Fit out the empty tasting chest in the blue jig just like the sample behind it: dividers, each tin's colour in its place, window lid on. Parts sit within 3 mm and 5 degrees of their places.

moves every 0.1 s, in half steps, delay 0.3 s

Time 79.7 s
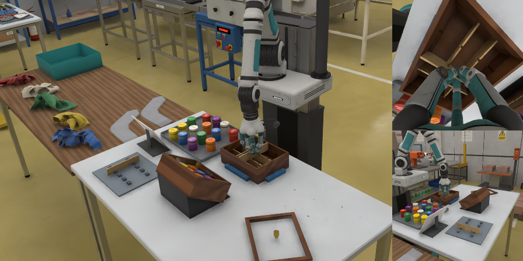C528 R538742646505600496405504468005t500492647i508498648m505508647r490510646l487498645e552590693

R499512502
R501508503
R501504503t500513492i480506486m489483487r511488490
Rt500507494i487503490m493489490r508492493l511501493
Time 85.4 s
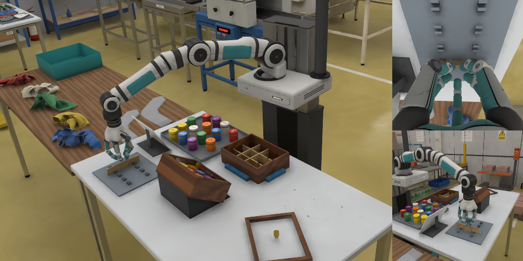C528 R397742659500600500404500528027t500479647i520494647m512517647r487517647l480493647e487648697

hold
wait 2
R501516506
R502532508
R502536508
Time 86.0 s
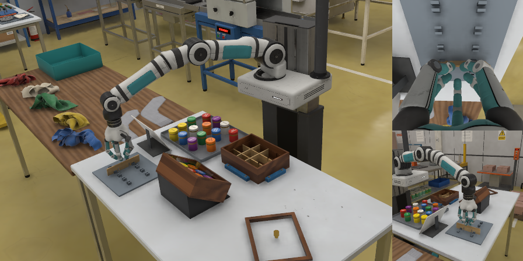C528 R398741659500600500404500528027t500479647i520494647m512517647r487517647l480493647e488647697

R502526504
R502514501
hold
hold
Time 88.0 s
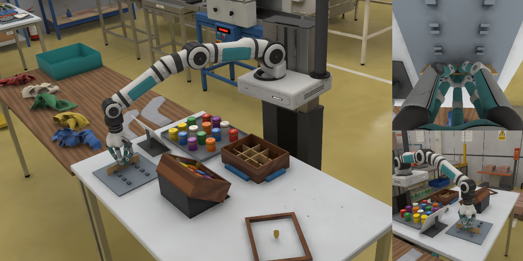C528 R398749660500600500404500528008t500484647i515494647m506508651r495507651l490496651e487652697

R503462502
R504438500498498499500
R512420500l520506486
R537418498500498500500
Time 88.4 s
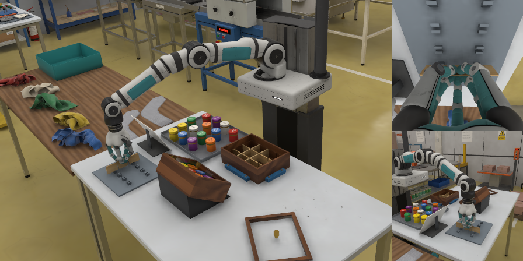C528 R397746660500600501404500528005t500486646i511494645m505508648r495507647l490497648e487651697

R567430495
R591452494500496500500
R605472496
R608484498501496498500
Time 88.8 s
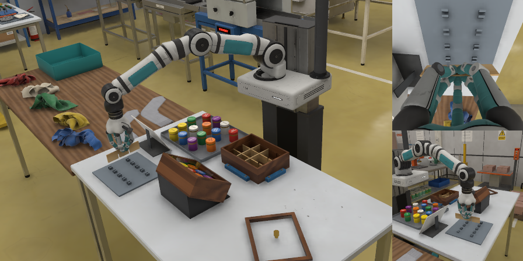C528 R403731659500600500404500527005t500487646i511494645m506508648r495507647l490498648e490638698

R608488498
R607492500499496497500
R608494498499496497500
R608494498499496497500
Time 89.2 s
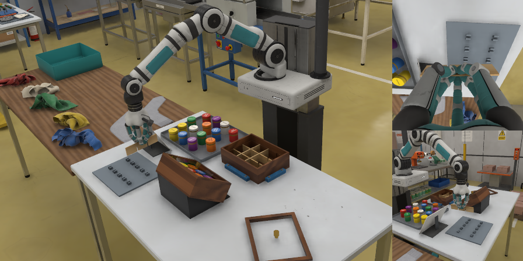C528 R424726659499600500403499524005t500487646i511494645m506508648r495507647l490498648e503616699

R608494495501494498500
R606496494501494498500
R607498492499496497500
R606498490499496497500i488508492
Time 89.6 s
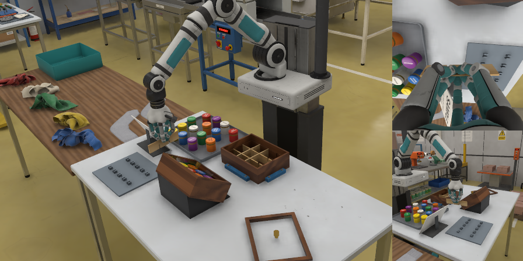C528 R448725658500600500402500521005t500487646i511494645m506508648r495507647l490498648e516602700

R606498487
R606500482501496498500
R606500480499494497500
R604500479499494497500
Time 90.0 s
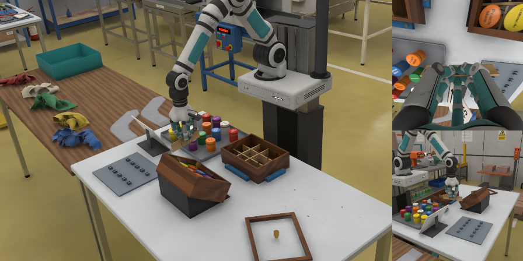C528 R470724656501600500402501518005t500487646i511494645m506508648r495507647l490498648e529594702

R602502475498496499500
R603504473498496499500
R601504472499496497500
R601506472499496497500
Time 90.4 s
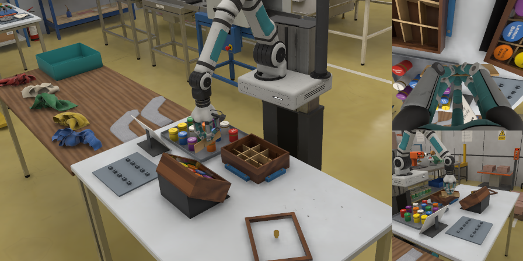C528 R493725651501600500401501514005t500487646i511494645m506508648r495507647l490498648e540589702

R602508470499496497500
R602508470498496499500
R599508471498496499500
R592510476499496497500
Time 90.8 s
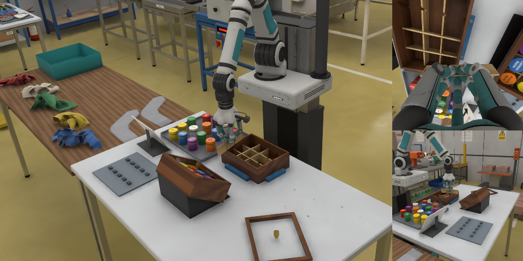C528 R515726644502600500401502511005t500487646i511494645m506508648r495507647l490498648e548587701

R582510479
R564508486
R543506492498498499500
R521502497
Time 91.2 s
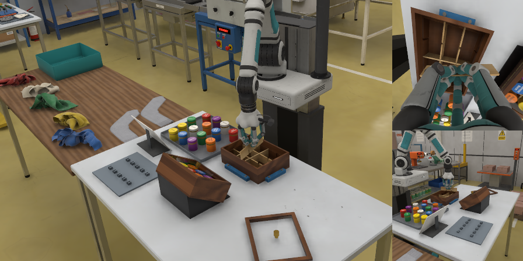C528 R536729638502600501400502508005t500487646i511494645m506508648r495507647l490498648e555587699

hold
hold
hold
hold
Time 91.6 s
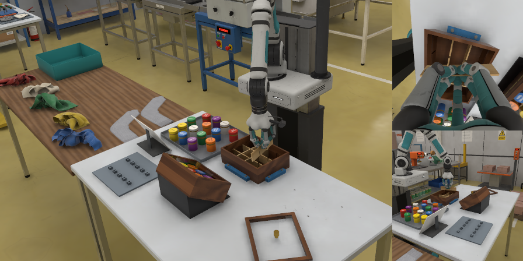C528 R544730636502600500400502507005t500487646i511494645m506508648r495507647l490498648e558587697

hold
R500500504t499512493i489509492
hold
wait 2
R503506502509504508500
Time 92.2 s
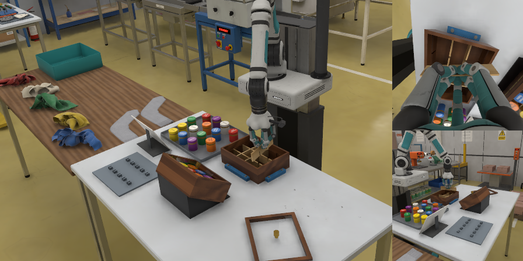C528 R544730636502600500400502507005t500487646i511494645m506508648r495507647l490498648e558587697

R508514503514508516500
R506520502510506514500
R502520504504504505500
R500518504500514500500
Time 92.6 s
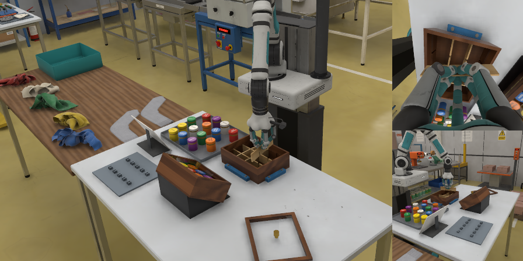C528 R544731637499600504400498509005t500487646i511495645m506508648r495507647l491498648e559587696

R501512503500526500500
R502510501500532500500
R500510500501530498500
R500512500502518497500
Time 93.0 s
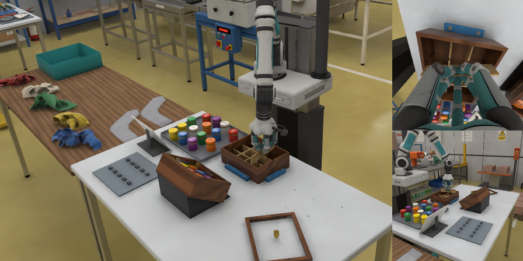C528 R545736637495600508402494518005t500487646i511495645m506508648r495507647l491498648e559590690

R500514500
R500512500
R501508503t499512493
R500504504t499512493i489509493
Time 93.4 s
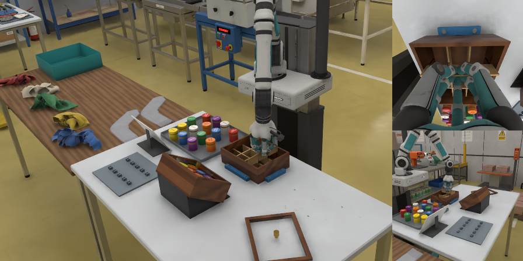C528 R545739637498600510406495534005t500487646i511495645m506508648r495507647l491498648e558592687

R496502507
R496500507t499512493
R497500508t499512493
R498500506499502502500t499512493
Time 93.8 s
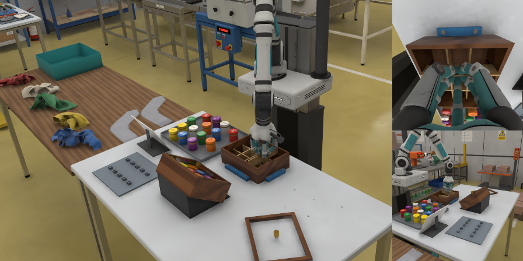C528 R545740637498600510406495534005t500487646i511495645m506508648r495507647l490498648e558593685

R501502506498502503500t499512493
R503502502498500503500t499512493i489510492
R503500499t499512493
R502500497t499512493
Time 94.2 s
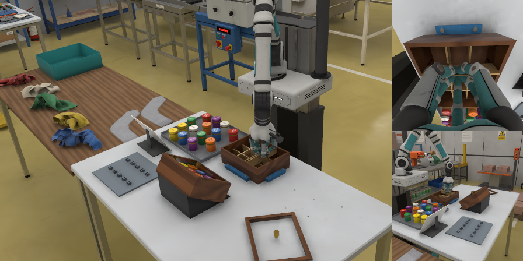C528 R544741637497600509406494535005t500487646i512494645m506508648r495507647l490498648e557593686

R505500496t499512493
Rt499512493
Rt499512493
R497498505t499512493
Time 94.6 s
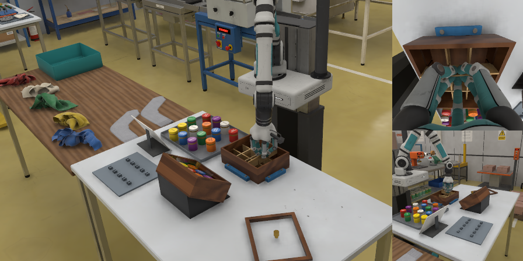C528 R545741637496600509406494534005t500487646i512495645m506508648r496507647l491498648e558593685

R496498507t499512493
R497500508t499512493
R498500506t499512493
Rt499512493
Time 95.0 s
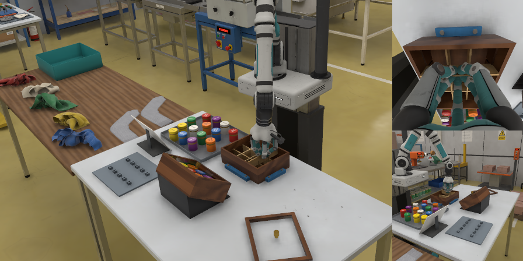C528 R545741637496600509406493535005t500487646i512495645m506508648r495507647l491498648e558593685

R502498501t499512493
Rt499512493
Rt499512493
Rt499512493
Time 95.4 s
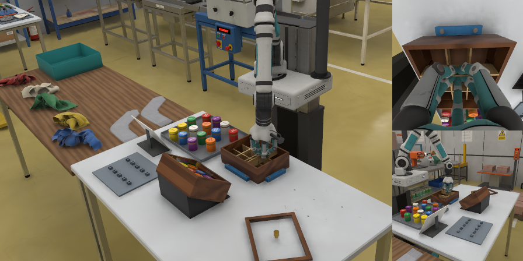C528 R545742637496600508406494534005t500487646i512495645m506508648r495507647l491498648e558593685

Rt499512493
R499500502t499512493
R501506503499500502500t499512493
R501512503498500503500t499512493
R501516503t499512493
R501516503t499512493
R501514503t499512493i490510493
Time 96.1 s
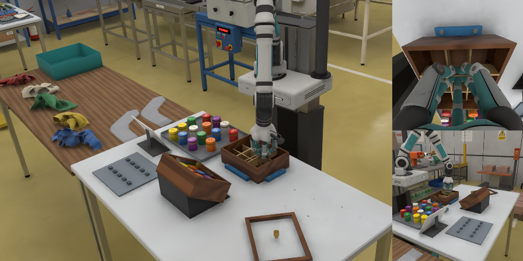C528 R545742637496600508406493535005t500487646i512495645m506508648r495507647l491498648e558593685

R501512503t499509495i492506495m490486490r509487491l515504490
Rt500503498i497503498m497495497r503495497l505501497
Rt500499500i501500500m500501500r500501500l499500500
hold
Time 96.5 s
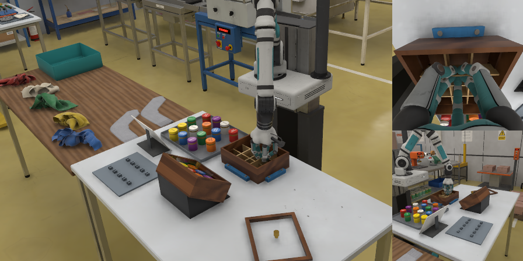C528 R545746637495600508406492535005t500487646i512495645m506508648r495507647l491498648e558595682

Ri501500500m501500500r500500499
Rt500500499m500500499l500500499
Rt500497500i503500500m501501499r499501499l499499499
Rt500493500i508499500m504504499r496505499l494497499
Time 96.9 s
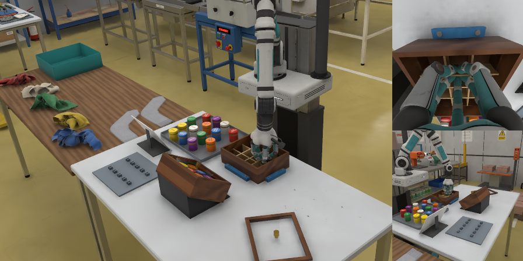C528 R545747637495600508406492535010t500485646i513494645m507511649r494509648l488498648e558595681

Rt500492500i510499500m505506498r495506499l493496499
Rt500495500i507499501
Rt500500501i502500501m502503499l494496500
Rt500502501i499501501l494496501
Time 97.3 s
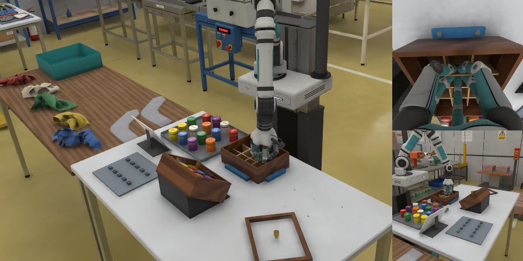C528 R545747637495600508406492535015t500482646i516493645m508512648r493511647l486497647e558595681

Rt500503501i497501501
Rt500502500l494496502
Rl494495503
R501496506t500499500i500500499m501501501r499501500l492494504
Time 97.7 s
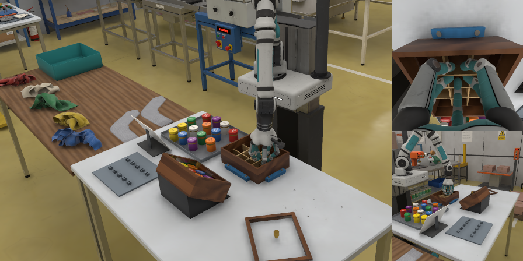C528 R545747637495600508406492535025t500478647i522493646m511516646r489516647l484496645e558595681

R501482506
R501466506t500499500i501500500m501501500l491494504
R501456503492500495500
R498456503485500490500l501502500
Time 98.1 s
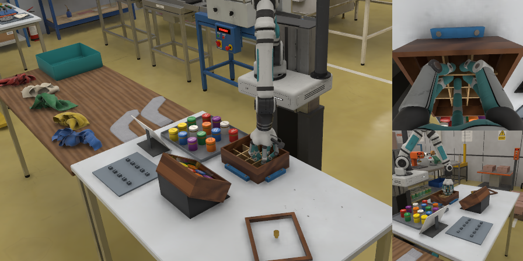C528 R545747637495600507406492534025t500480647i519494646m512516647r488516647l483495645e558595681

R498470503488500492500l504503499
Rl505503498
hold
hold
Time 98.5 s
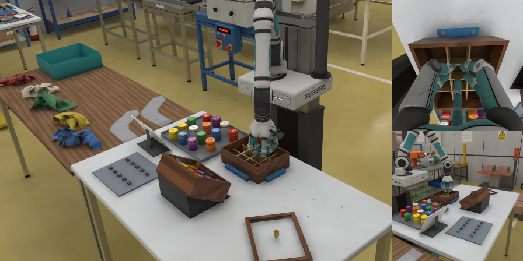C528 R545738637499600501406499535026t500479647i520493647m512517646r488517647l476491648e558590690

R501484503
R500470504499500497500
R500476504
hold
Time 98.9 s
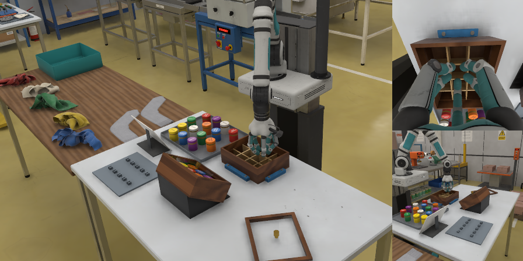C528 R545738637499600500406499535026t500479647i520493647m512517646r488517647l480493647e558590691

hold
hold
hold
B499502500
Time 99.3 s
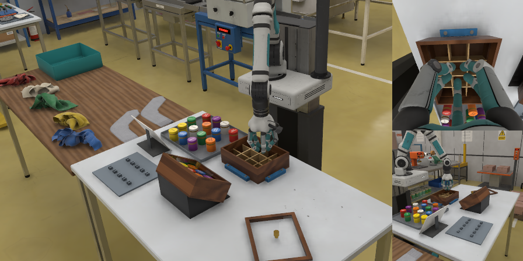C528 R545734637501600500406501535026t500479647i520493647m512517646r488517647l480493646e558588695

B497508500
B495516500
B492525500
B489533500
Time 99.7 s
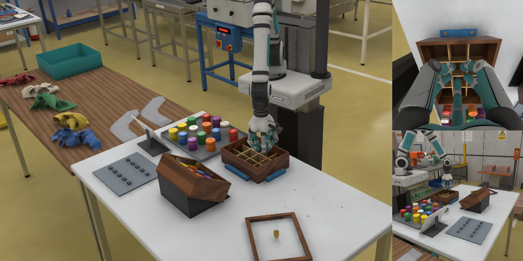C528 R545734637501600500406501535026t500479647i520493647m512517646r488517647l480493646e559588694

B486539500
B485543500
B484546501
B484548501
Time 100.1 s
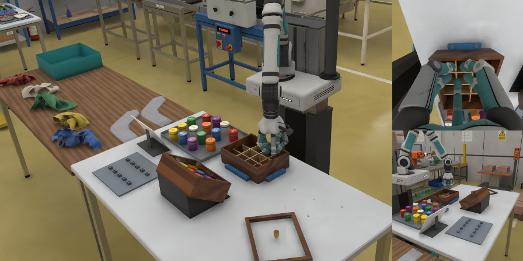C528 R556734631501600500406501535026t500479647i520493647m512517646r488517647l480493646e568588689

B484549500
B484547500
B485543500
B487538500
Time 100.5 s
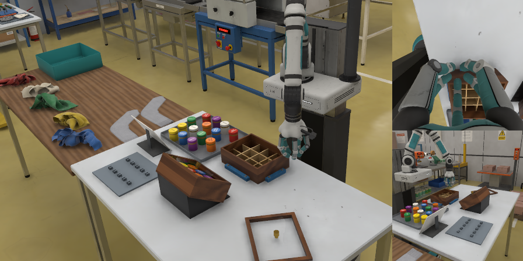C528 R575734620501600500406500535026t500479647i520493647m512517646r488517647l480493646e585588679

B489532500
B491524500
B494516500
B498508501
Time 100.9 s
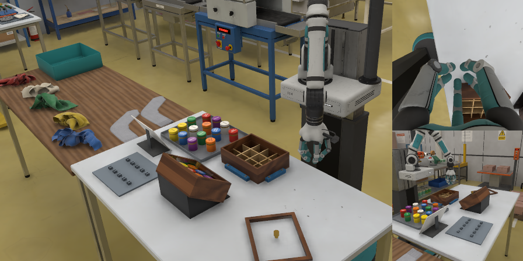C528 R591734611500600500406500535026t500479647i520493647m512517646r488517647l480493646e602588669

hold
hold
hold
hold
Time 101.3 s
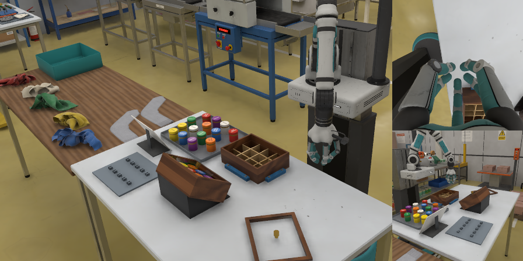C528 R597734608500600500406500535026t500479647i520493647m512517646r488517647l480493646e610588665

hold
Rt500493502i509497503m504505502r496506502l490497504
Rt500473506i531490507m516522506r484522506l469490507
Rt500453505i564479500m530541505r471541505l435479500
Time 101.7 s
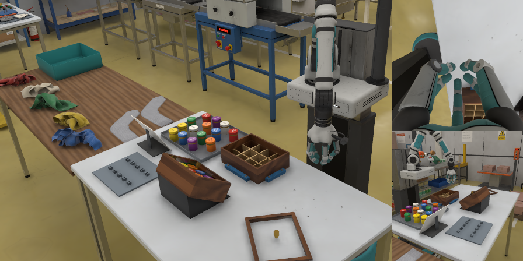C528 R596734607501600500406500535026t500479647i520493647m512517646r488517647l480493646e609588665

Rt500445499i578475483m534546499r468544500l422475483
Rt500459495i558481480m527536494r473537494l442482480
Rt500474493i531490483l471491484
Rt500488496i512496491l490497492
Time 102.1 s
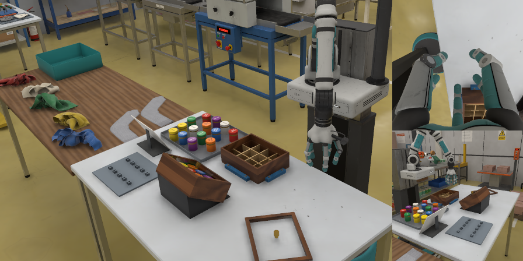C528 R596734607501600500406500535095t500444653i563479654m532545653r468545654l436479654e610588665

Ri509497493l492497493
Rt500500499l493498494
R498498503t500502500
R490498515500498500500m500501500l498499498
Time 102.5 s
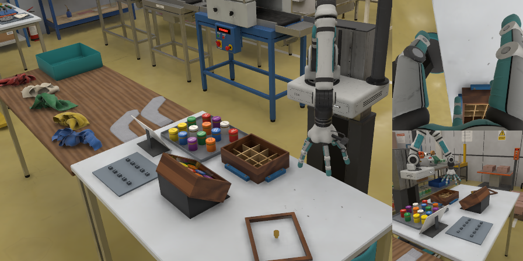C528 R596734607501600500406500535158t500409646i608465634m552572647r447572647l394466635e610588665

R479500529500494500500t500502501m499500500r501499500
R469500542500490500500t500506500m497496500r503496499
R462500549500488500500t500509500m495493500r505493499
R459500550500486500500t500510500m494492500r505492500
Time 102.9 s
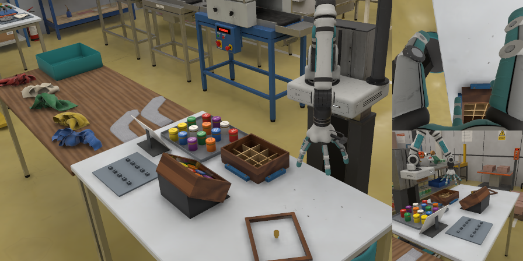C528 R595734609501600500406500533158t500410646i613464629m553573647r447573647l388464630e609588665

R459500550500486500500t500510500m494492500r505492500
R459500550500486500500t500507500m494492500r506492500
R457500549499486502500t500505500m494491500r507491500
R457500549499484502500t500505500m494491500r507491500
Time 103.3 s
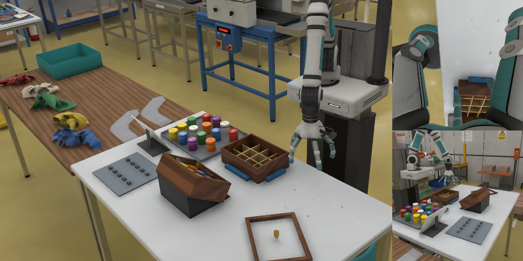C528 R587734619501600500403501524144t500421647i613463629m547564647r453565647l389464631e607586670

R457500549502482501500t500506500m494491500r507491500
R457502549502482501500t500507500m493491500r507491500
R455502547500482500500t500507500m493491500r507491500
R455500547500482500500t500508500m493491500r507491500
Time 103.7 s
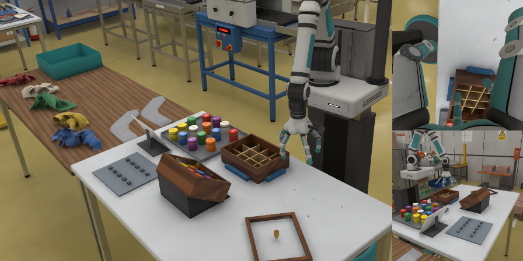C528 R577735629501600499401501513121t500429647i613463629m540554647r461554647l389464631e604585675

R457500549501482503500t500508500m493491500r507491500
R459500550501482503500t500508500m493491500r507490500
R459500550500482500500t500508500m493490496r507490496
R457500549500480500500t500509500m493490491r507490491
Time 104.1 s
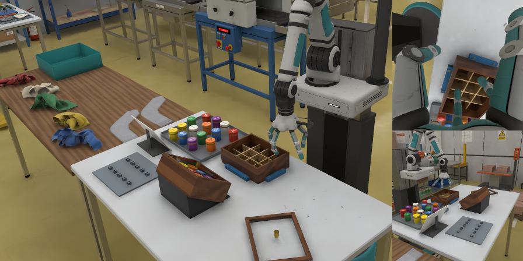C528 R568735639501600500400501499097t500438647i613463629m532544647r469544647l389464631e600585678

R459500550502480501500t500510500m493491489r507491488
R459500550502480501500t500511498m494492490r505492490
R460500551502480501500t500511493m498497494r502497494
R460502551499478502500t500511490m499498497r501498498
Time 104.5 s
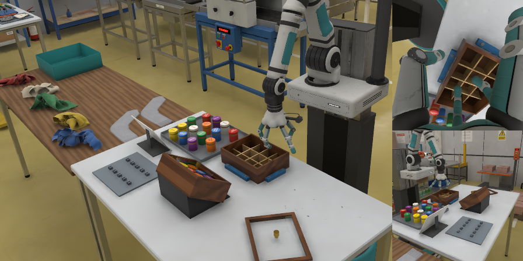C528 R558735649501600499401501485069t500449647i613463629m522531641r478531641l389464631e597585682

R462502552499478502500t500511488r501499499
R462500552502480501500t500510495i499500501m498497498r502497498l499500499
R462500552502480501500t500498502i501500500m500500499r500500499l498500498
R464502553502478501500t500499500m500499500
